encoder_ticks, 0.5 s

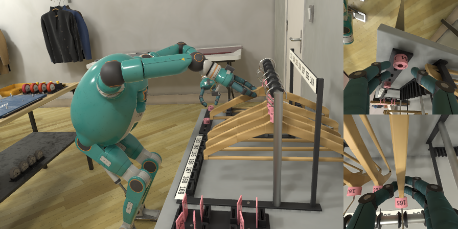R joints 136 92 -97 96 72 -41 -46, 726 -352 225, 83 7 -55, -8 100 1, 6, tips 0 -11 145, 12 12 145, -12 11 146. L joints 100 92 -75 123 -76 45 67, 483 178 14, 16 -52 -84, 95 31 -1, 41, tips 0 30 146, 12 -29 147, -12 -29 147. Torso joints 300. Base. Camera 752 -1446 547, -28 90 -33, 96 26 -10
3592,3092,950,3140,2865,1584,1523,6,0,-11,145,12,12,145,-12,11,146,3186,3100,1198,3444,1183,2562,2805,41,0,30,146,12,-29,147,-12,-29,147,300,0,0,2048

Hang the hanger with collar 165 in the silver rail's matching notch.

3549,3079,940,3138,2811,1627,1572,0,0,14,131,12,-8,136,-12,-10,134,3167,3092,1189,3442,1159,2541,2812,42,0,30,145,12,-29,147,-12,-29,147,300,0,0,2048
